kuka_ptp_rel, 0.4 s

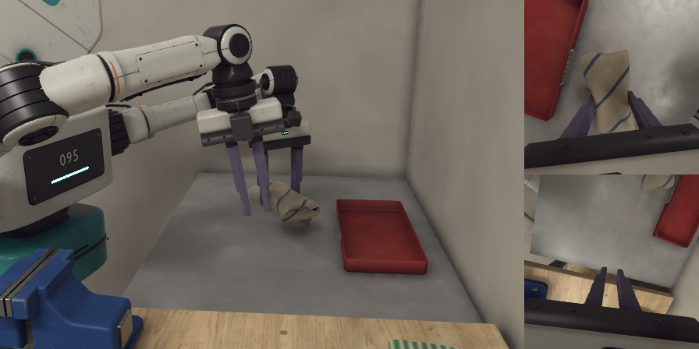R joints 123 6 -98 67 -64 91 -56, 507 19 185, 16 8 -98, 87 45 17, 22. L joints 105 61 -86 102 -80 105 1, 440 324 88, 1 1 -100, -66 -75 -2, 67. Torso joints 253. Base. Camera 829 -768 505, -35 89 -30, 93 37 0

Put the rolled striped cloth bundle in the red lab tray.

R: PTP_REL {A1 -0.03, A2 0.06, A3 -0.02, A4 0.10, A5 -0.02, A6 -0.06, A7 0.02}
L: PTP_REL {A1 -0.10, A2 -5.69, A3 -1.88, A4 -11.50, A5 -4.38, A6 -2.23, A7 -21.86}
L: GRIP(58.3)
